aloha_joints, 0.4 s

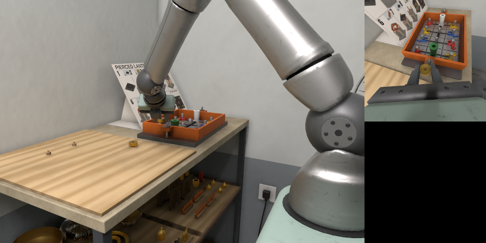R joints 5 34 -12 108 -81 33 -55, 584 -282 97, 29 -71 -65, -93 -37 0, 27. Torso joints 475. Base. Camera 52 559 328, 46 -86 -24, -88 -47 1
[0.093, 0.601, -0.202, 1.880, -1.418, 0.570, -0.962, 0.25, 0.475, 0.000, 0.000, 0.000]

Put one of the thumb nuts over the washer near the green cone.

[0.104, 0.571, -0.217, 1.914, -1.440, 0.553, -0.958, 0.15, 0.475, 0.000, 0.000, 0.000]
